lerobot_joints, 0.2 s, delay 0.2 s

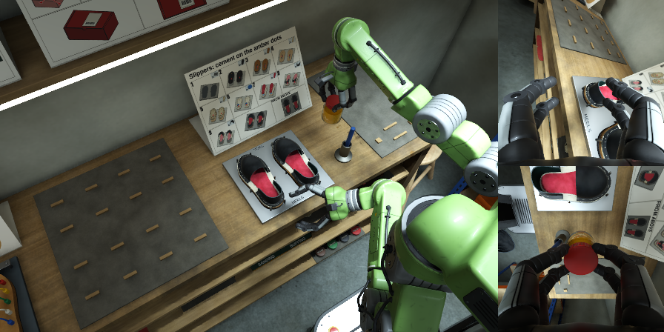R joints -13 33 59 21 61 -149 73, 620 -69 222, -1 0 -100, 100 3 -1, 31, tips 19 -23 145, 18 24 146, -18 26 146, -18 -25 145. L joints -42 -48 66 78 77 121 -10, 414 191 105, 52 70 -49, 82 -26 50, 74, tips 19 45 147, 18 -45 147, -18 -45 147, -18 44 147. Torso joints 744. Base. Camera 8 597 1192, 47 -28 -84, -51 -86 0
{"right_j1.pos": -13.3, "right_j2.pos": 33.2, "right_j3.pos": 58.6, "right_j4.pos": 20.9, "right_j5.pos": 61.2, "right_j6.pos": -149.0, "right_j7.pos": 72.9, "right_grip.pos": 25, "right_thumb_x.pos": 18.6, "right_thumb_y.pos": -23.4, "right_thumb_z.pos": 145.1, "right_index_x.pos": 18.4, "right_index_y.pos": 23.9, "right_index_z.pos": 145.8, "right_middle_x.pos": -18.4, "right_middle_y.pos": 26.0, "right_middle_z.pos": 145.9, "right_ring_x.pos": -18.4, "right_ring_y.pos": -24.9, "right_ring_z.pos": 145.4, "left_j1.pos": -42.2, "left_j2.pos": -47.6, "left_j3.pos": 66.3, "left_j4.pos": 78.0, "left_j5.pos": 77.1, "left_j6.pos": 121.3, "left_j7.pos": -9.8, "left_grip.pos": 58, "left_thumb_x.pos": 18.8, "left_thumb_y.pos": 44.8, "left_thumb_z.pos": 146.8, "left_index_x.pos": 18.4, "left_index_y.pos": -44.8, "left_index_z.pos": 146.7, "left_middle_x.pos": -18.4, "left_middle_y.pos": -44.7, "left_middle_z.pos": 146.6, "left_ring_x.pos": -18.4, "left_ring_y.pos": 44.5, "left_ring_z.pos": 146.8, "t1.pos": 744.2, "forward.pos": 0.0, "left.pos": 0.0, "turn_left.pos": 0.0}

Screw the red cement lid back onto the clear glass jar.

{"right_j1.pos": -8.7, "right_j2.pos": 32.8, "right_j3.pos": 41.8, "right_j4.pos": 31.7, "right_j5.pos": 50.8, "right_j6.pos": -135.3, "right_j7.pos": 39.7, "right_grip.pos": 13, "right_thumb_x.pos": 17.5, "right_thumb_y.pos": -1.1, "right_thumb_z.pos": 136.1, "right_index_x.pos": 21.4, "right_index_y.pos": -10.1, "right_index_z.pos": 130.6, "right_middle_x.pos": -15.4, "right_middle_y.pos": -9.7, "right_middle_z.pos": 129.9, "right_ring_x.pos": -15.4, "right_ring_y.pos": 10.9, "right_ring_z.pos": 128.5, "left_j1.pos": -25.8, "left_j2.pos": -42.0, "left_j3.pos": 74.8, "left_j4.pos": 71.5, "left_j5.pos": 79.9, "left_j6.pos": 132.7, "left_j7.pos": -9.6, "left_grip.pos": 59, "left_thumb_x.pos": 18.8, "left_thumb_y.pos": 44.8, "left_thumb_z.pos": 146.9, "left_index_x.pos": 18.4, "left_index_y.pos": -45.0, "left_index_z.pos": 146.9, "left_middle_x.pos": -18.4, "left_middle_y.pos": -44.3, "left_middle_z.pos": 147.3, "left_ring_x.pos": -18.4, "left_ring_y.pos": 44.4, "left_ring_z.pos": 146.8, "t1.pos": 740.9, "forward.pos": -0.1, "left.pos": -0.1, "turn_left.pos": 0.0}
